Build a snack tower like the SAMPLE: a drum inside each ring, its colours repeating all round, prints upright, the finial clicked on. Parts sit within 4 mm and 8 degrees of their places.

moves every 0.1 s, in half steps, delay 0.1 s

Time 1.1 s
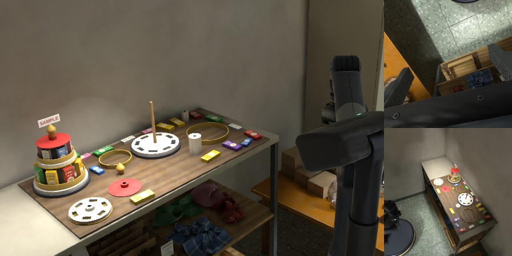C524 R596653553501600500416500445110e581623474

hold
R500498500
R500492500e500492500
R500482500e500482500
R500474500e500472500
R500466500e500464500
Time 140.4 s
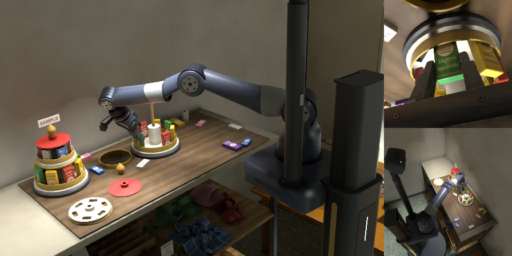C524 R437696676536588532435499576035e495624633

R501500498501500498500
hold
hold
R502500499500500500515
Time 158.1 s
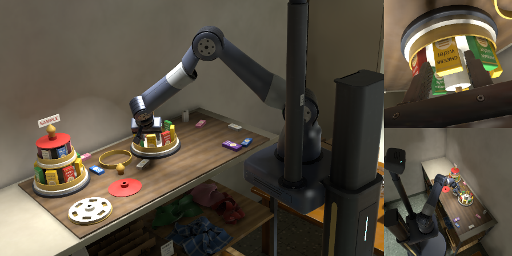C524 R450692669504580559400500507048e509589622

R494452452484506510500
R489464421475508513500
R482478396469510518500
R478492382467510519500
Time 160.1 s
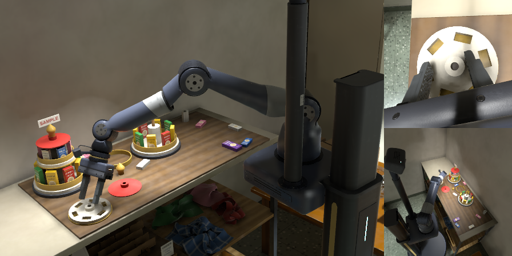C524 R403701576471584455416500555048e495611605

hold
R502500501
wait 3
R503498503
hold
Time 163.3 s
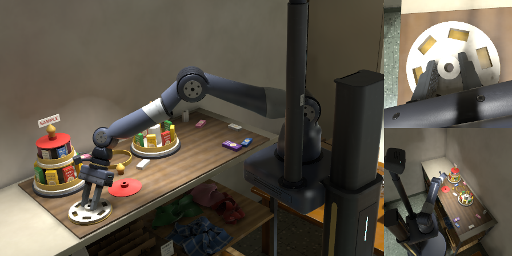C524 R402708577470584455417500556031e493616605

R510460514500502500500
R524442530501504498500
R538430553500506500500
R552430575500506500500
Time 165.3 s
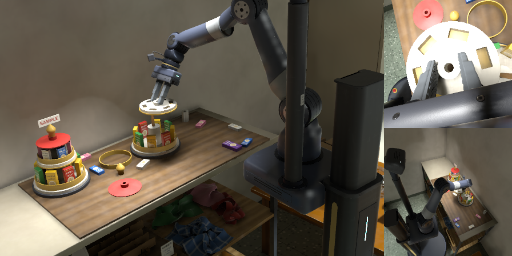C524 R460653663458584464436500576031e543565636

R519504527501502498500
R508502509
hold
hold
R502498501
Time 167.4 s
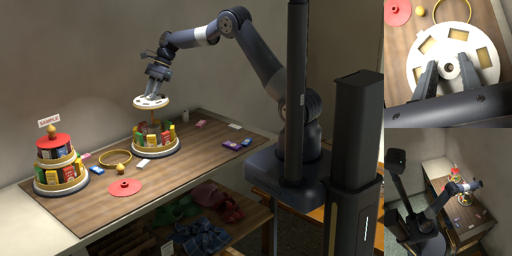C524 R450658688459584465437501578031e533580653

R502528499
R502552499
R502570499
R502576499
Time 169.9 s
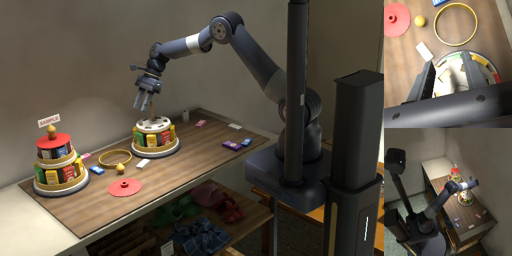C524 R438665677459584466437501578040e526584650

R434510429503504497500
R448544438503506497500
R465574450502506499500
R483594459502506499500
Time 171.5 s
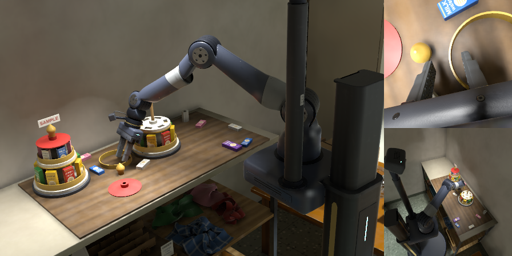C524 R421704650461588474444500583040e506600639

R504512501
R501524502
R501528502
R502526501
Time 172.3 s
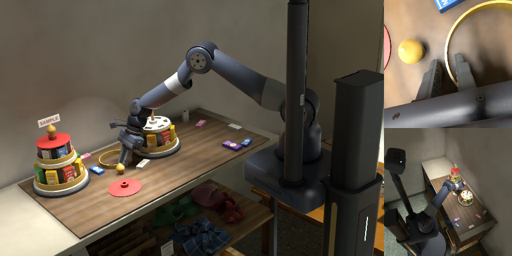C524 R421711651461589474444500583022e504605640

hold
R502496499499500502478
hold
hold
hold
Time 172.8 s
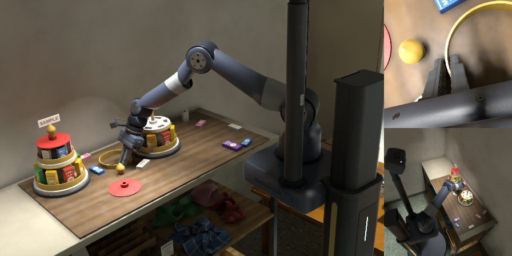C524 R421711650461588474444500583006e504605640

hold
hold
R504492501
R504482501
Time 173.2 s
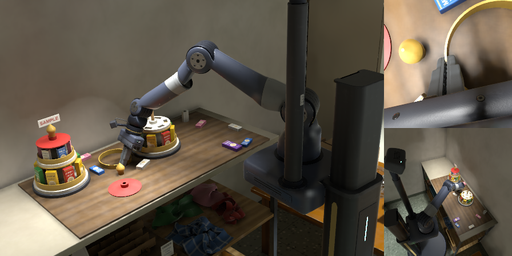C524 R421711650461588474444500583002e504605640

R501458502501504498500
R501428504501510498500
R503404511501516498500
R505394516501524496500
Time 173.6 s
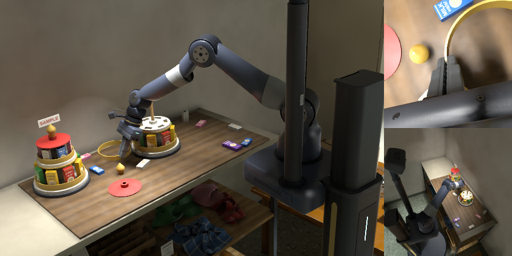C524 R421699652460589476448500586002e507599639

R508388521501530496500
R512388522501534498500
R518390529501536498500
R529396534501534498500
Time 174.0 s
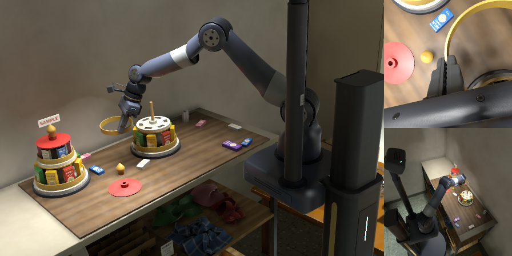C524 R422675657457589486470500595002e516585635

R544406541502534501500
R560422543502536501500
R573454543500536500500
R579494543499534502500
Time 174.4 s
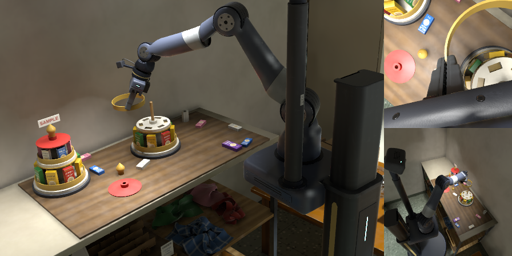C524 R433657666455589499497500600002e528573632

R570536536501530502500
R554568529501524502500
R534584519499516502500
R518586510500508500500
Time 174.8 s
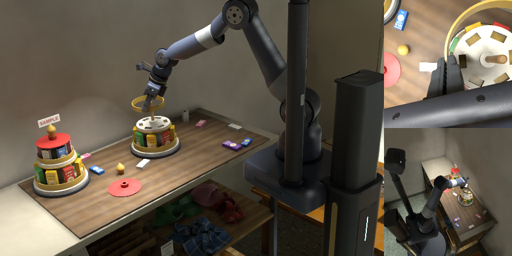C524 R446667673454589508518500598002e536568632

R505568504
R502542501
R504520499
hold
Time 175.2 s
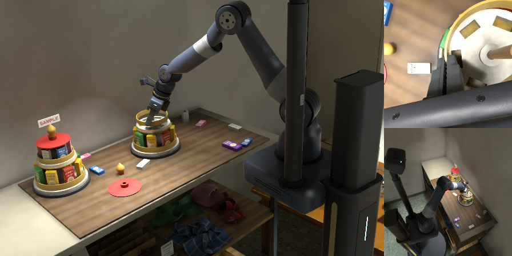C524 R447680674455589509520500598002e530573636

hold
hold
R502502499497500503500
R502504499496500505500
R504508501496500505500
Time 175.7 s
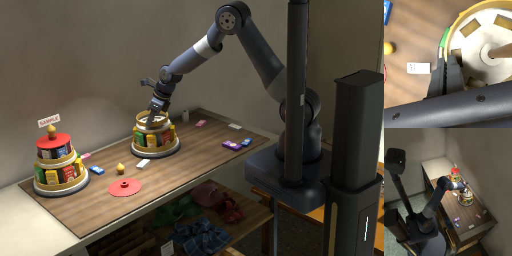C524 R447681674454588508519501598002e530573636

R506510500497500503500
R504508499498500501500
hold
R502500501
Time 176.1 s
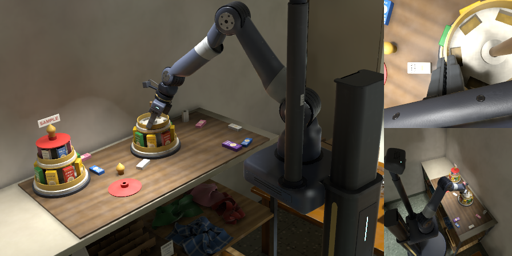C524 R448683673452587506519503598002e530574638

hold
hold
R502498501500500500513
hold
hold
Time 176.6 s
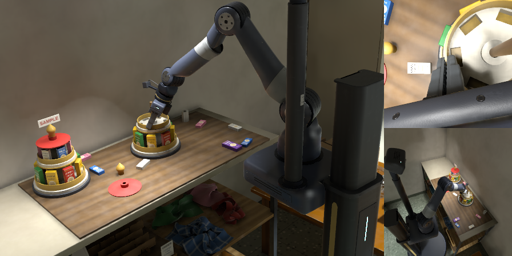C524 R448683674452588506519503598002e530574638

hold
hold
R502488499
R504476499500498500500
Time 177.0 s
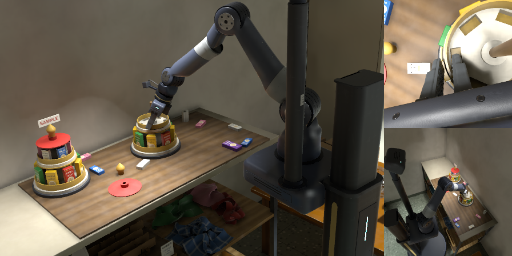C524 R448683674452588506519504598015e530574638

R511456504507490498500
R523444513514480494500
R545448531522468488500
R564464549530456484500
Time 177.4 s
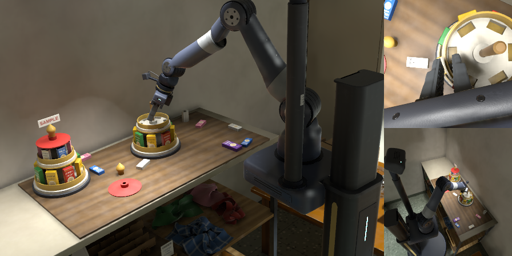C524 R451673676454589508508495600015e534570636

R575488569533446481500
R576508586534442477500
R570522599535440475500
R561528602533438475500
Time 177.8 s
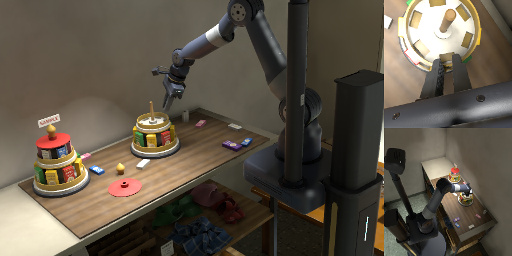C524 R467672692464592514466473590015e541568639

R551534606531436474500
R544536608530436471500
R538536608528438471500
R531538612526438470500
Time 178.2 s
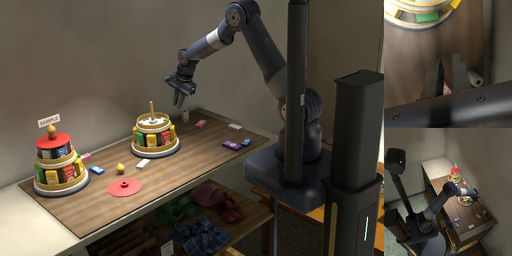C524 R477679715475595520423468556015e540574651

R524540614522438469500
R518542612520438469500
R516544605520438469500
R513544594517444472500
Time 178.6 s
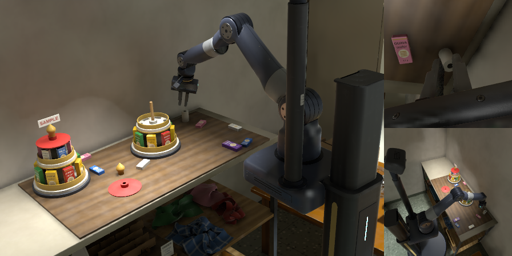C524 R482689740487596526402484509015e535589665

R508536569511458478500
R505524539507474485500
R503510518504488493500
hold
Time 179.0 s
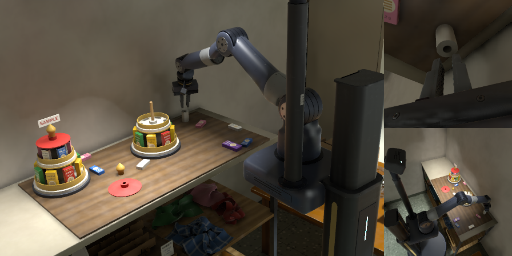C524 R484696753493595529402499481015e532603674

R501498498502500501500
hold
hold
hold
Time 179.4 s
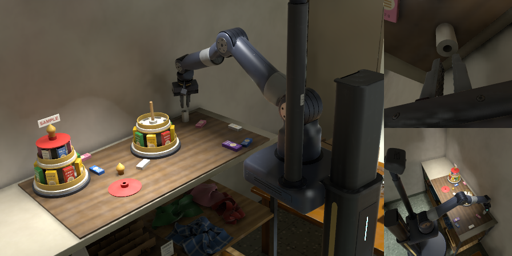C524 R484696754494595530402500480015e532603674

hold
R501498498500500500533
R501500496
R502502494
R500500494
R500500494
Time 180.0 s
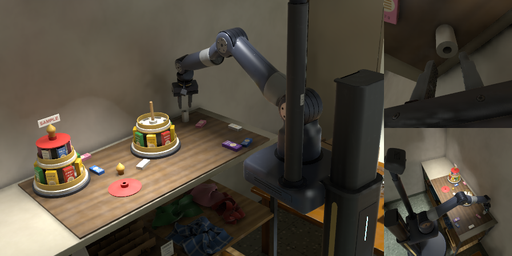C524 R484697753494595530402500480038e532603674

R500504494
R502512494
R501520496
R502524499
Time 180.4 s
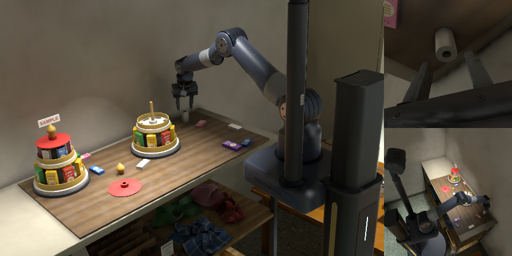C524 R483698752494595530402500480048e532603673

R502526499
R502522499
R502516499
hold
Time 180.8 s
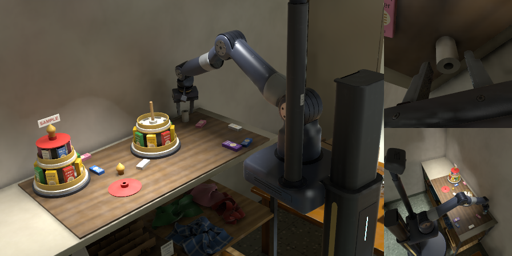C524 R483703752494595530402500480048e531606674

R502502499
hold
hold
R500498500500500500479
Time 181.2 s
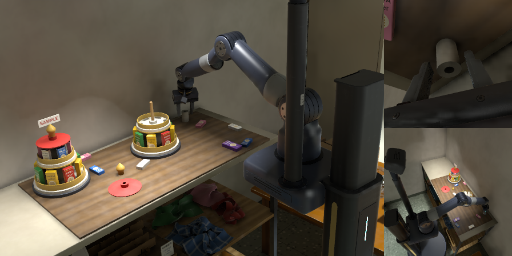C524 R483705752494595530402500480048e531607675

hold
R502498499
hold
R502496499
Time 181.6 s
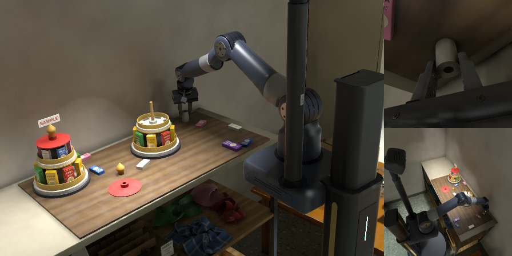C524 R483705752494595530402500480031e531607675

R501486498
R499472496500496500495
R493450481498484499500
R483430466495470496500
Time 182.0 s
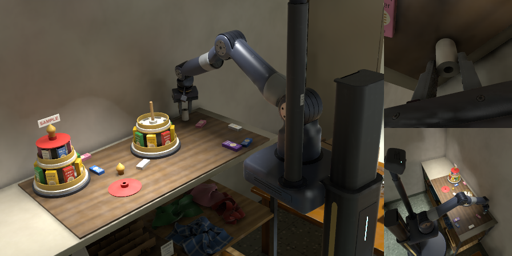C524 R483703752494595530402500479031e531605674

R472416449494454494500
R464416434493444496500
R460418427493440496500
R459420423492438498500
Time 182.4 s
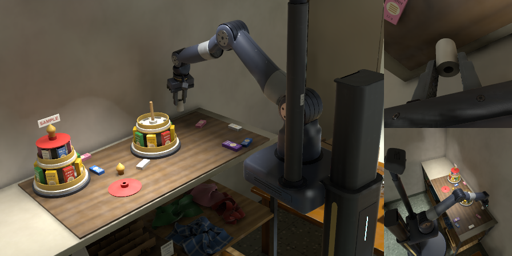C524 R477685741488597523414502449031e532594667

R457422422494438500500
R458424420496438501500
R458428420498438501500
R454428417499438504500
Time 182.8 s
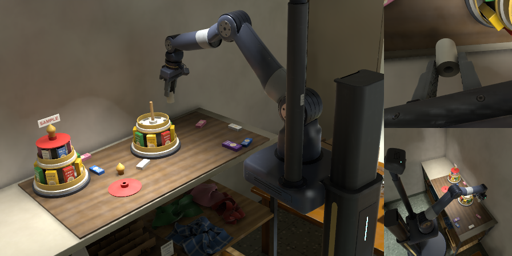C524 R467669725481597512447500415031e533584658

R455432415500438506500
R455438415500440508500
R456452418500444508500
R461470429501452509500
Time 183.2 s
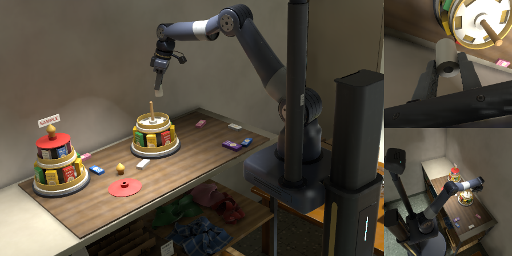C524 R457654706474597501492499400031e533578650

R473486450502466507500
R487498473501482504500
R497502489499492502500
hold
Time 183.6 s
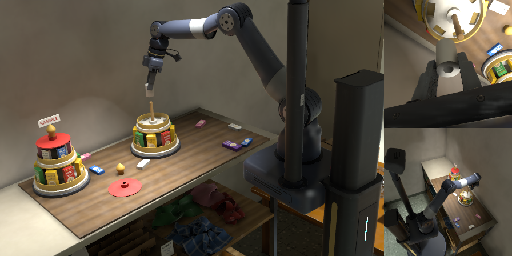C524 R450650695470595495518500402031e532576646

hold
hold
R505500489
R507502477
R507506471
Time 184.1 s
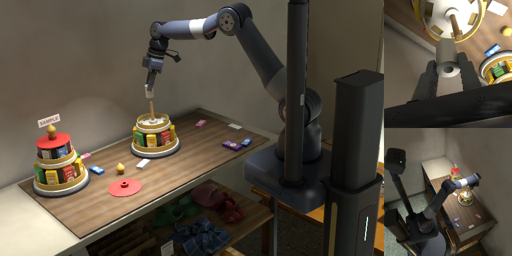C524 R450651694470595494519500402031e532576646

R508512475
R507514485
R504512495
R502510499
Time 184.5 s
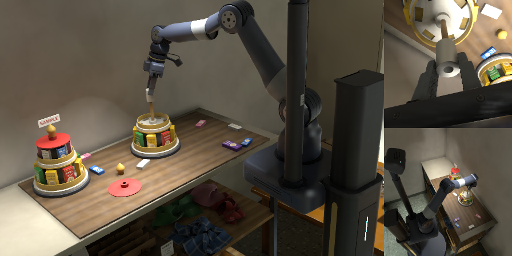C524 R451653689470595494519500402031e534574643

R502508499
hold
hold
hold
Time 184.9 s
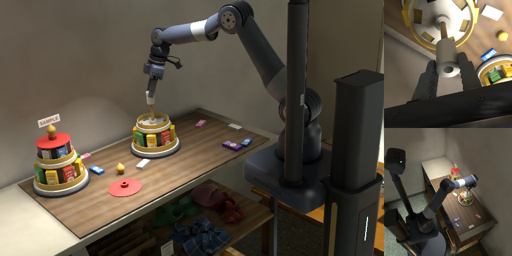C524 R451655689470595494519500402031e533574643

R502512499
R502532501
R502556501
R504570499
R504564499
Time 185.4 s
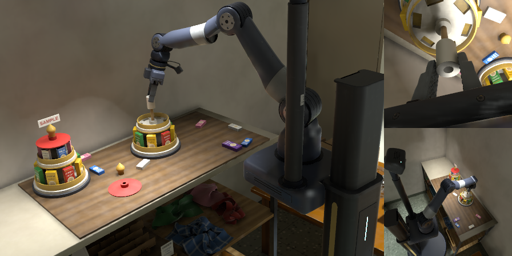C524 R451663689470595494519500402031e531576644

R504546501
R502526501
R502512499
hold
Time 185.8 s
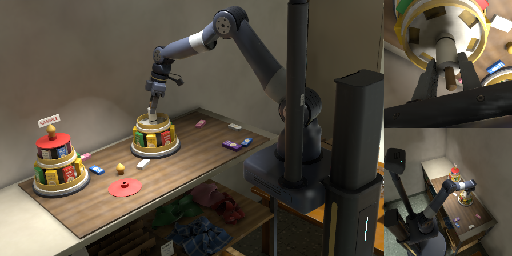C524 R451673689470595494519500402030e529579646

hold
R502500499500500500510
hold
hold
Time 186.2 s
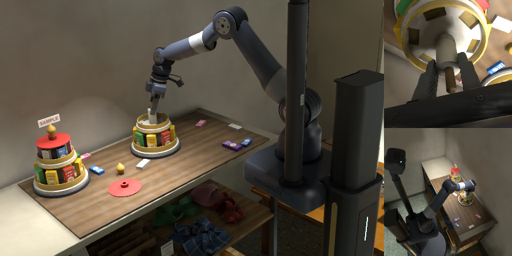C524 R451674689470595494519500402031e529579646

hold
R502496499
R502488499
R504478499
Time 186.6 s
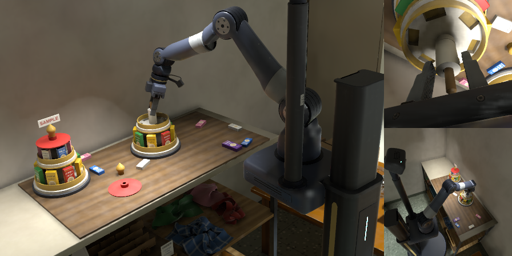C524 R451674689470595494519500402040e529579646

R504470499501500496500
R506466500502500488500
R510482501504500474500
R512504502507500462500
